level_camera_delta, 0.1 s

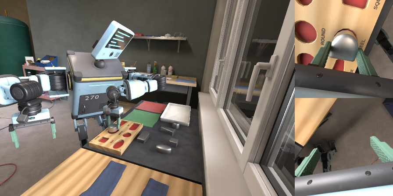R -436 365 504, 0 100 0, -80 0 -60, 110. L -179 427 770, 2 100 0, -95 1 33, 55. Base. Camera 488, 2 30 96, 100 -7 0

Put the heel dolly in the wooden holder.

R500500500 L500499501500500500490 B500500500
